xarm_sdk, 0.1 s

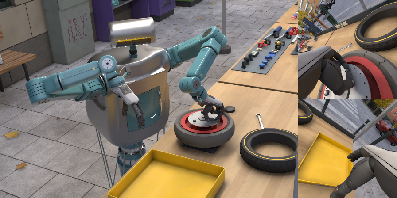R 447 -262 265, 0 0 -100, 100 0 0, 96, tips 15 -12 123, 21 106 124, 4 106 125. L 492 129 116, 0 0 -100, -22 -98 0, 3, tips 18 -33 106, 18 -59 109, 7 -45 63. Base. Camera 1616 -1013 1020, -73 52 -44, 61 79 -8
right.set_servo_cartesian([447.4, -261.8, 265.4, -179.9, -0.2, 89.7])
right.set_gripper_position(850)
right.move_thumb(15.1, -12.1, 123.1)
right.move_index(21.2, 105.7, 124.2)
right.move_middle(4.1, 106.4, 125.3)
left.set_servo_cartesian([492.1, 129.3, 115.8, -179.8, 0.1, -12.5])
left.set_gripper_position(29)
left.move_thumb(17.6, -33.5, 105.9)
left.move_index(18.1, -58.9, 108.5)
left.move_middle(6.7, -44.6, 62.9)
base.move(0.0, 0.0, 0.0)

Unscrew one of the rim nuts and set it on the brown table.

right.set_servo_cartesian([447.3, -261.9, 265.5, -180.0, -0.2, 89.6])
right.move_thumb(15.0, -12.0, 123.1)
right.move_index(21.2, 105.6, 124.3)
left.set_servo_cartesian([492.9, 130.4, 115.8, -180.2, 0.0, -37.1])
left.set_gripper_position(54)
left.move_thumb(17.6, -31.0, 105.9)
left.move_index(18.1, -61.0, 107.9)
left.move_middle(6.7, -44.6, 62.8)
base.move(-0.1, 0.1, 0.0)
